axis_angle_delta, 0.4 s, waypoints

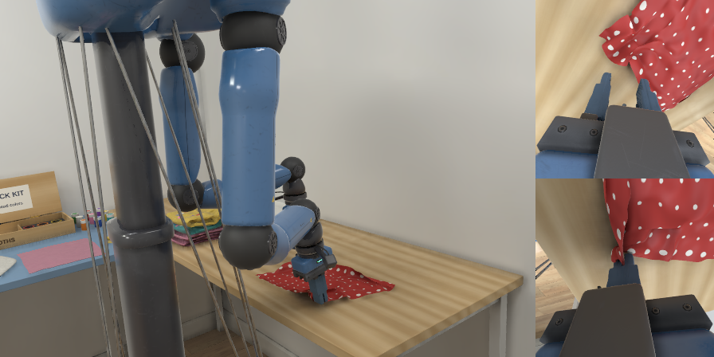R 281 -59 825, 17 3 -99, 97 16 17, 3. L 377 203 873, 4 -2 -100, -80 -60 -2, 39. Base. Camera -304 -1041 1368, 42 88 -20, 89 -44 -7

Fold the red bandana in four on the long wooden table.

right position: 0.0 0.0 0.0; gripper: 0.5
left position: 3.6 -0.6 -0.7; rotation: -0.06 0.10 0.99 6.9
base: 0.0 0.0 0.0
